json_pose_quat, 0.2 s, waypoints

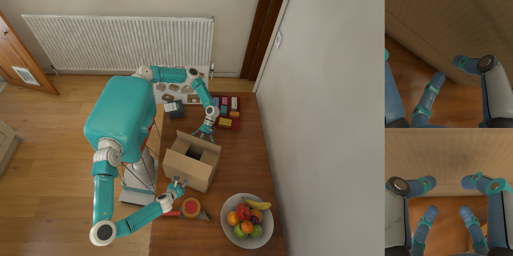R 362 -236 900, 21 75 -62, 58 -61 -54, 44, tips 0 -29 123, 29 0 123, 0 29 123, -29 0 123. L 433 39 907, -21 -74 -63, -16 -61 77, 19, tips 0 16 123, 96 0 109, 0 -16 123, -90 0 114. Base. Camera 491 -665 2129, -9 55 -83, 98 17 1
{"right": {"position": [0.362, -0.236, 0.900], "rotation": [0.373, -0.869, -0.236, -0.222], "gripper": 0.044, "thumb": [0.000, -0.029, 0.123], "index": [0.029, 0.000, 0.123], "middle": [0.000, 0.029, 0.123], "ring": [-0.029, 0.000, 0.123]}, "left": {"position": [0.433, 0.039, 0.907], "rotation": [0.423, 0.896, -0.120, -0.063], "gripper": 0.019, "thumb": [0.000, 0.016, 0.123], "index": [0.096, 0.000, 0.109], "middle": [0.000, -0.016, 0.123], "ring": [-0.090, 0.000, 0.114]}, "base": [0.000, 0.000, 0.000]}

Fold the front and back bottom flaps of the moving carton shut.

{"right": {"position": [0.370, -0.228, 0.900], "rotation": [0.374, -0.869, -0.239, -0.220], "gripper": 0.045, "index": [0.029, 0.000, 0.124]}, "left": {"position": [0.432, 0.026, 0.907], "rotation": [0.424, 0.897, -0.112, -0.059], "thumb": [0.000, 0.017, 0.124], "index": [0.097, 0.000, 0.109], "ring": [-0.094, 0.000, 0.110]}}
